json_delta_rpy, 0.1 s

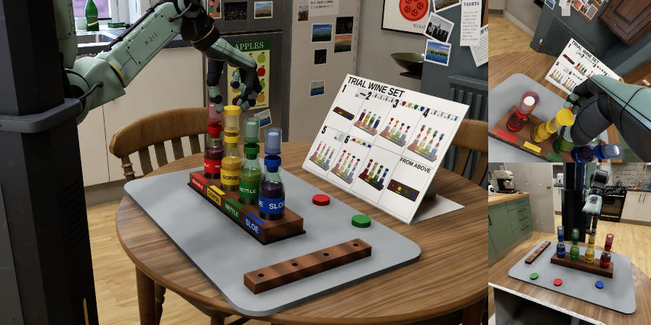R 447 -215 258, 0 0 -100, 64 -77 0, 38, tips 19 25 149, 31 83 150, 7 82 150, -13 52 68. Base. Camera -754 -533 576, 91 22 -35, 23 -97 0

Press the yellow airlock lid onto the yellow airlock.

{"arm": {"position": {"x": 0.0, "y": 0.0, "z": 5.2}, "grip": 0.37, "thumb": {"thumb_x": -0.1, "thumb_y": -5.7, "thumb_z": 0.1}, "index": {"index_x": -1.0, "index_y": 4.3, "index_z": 0.0}, "middle": {"middle_x": 0.0, "middle_y": 4.3, "middle_z": 0.0}, "ring": {"ring_x": 0.0, "ring_y": -0.1, "ring_z": 1.0}}}
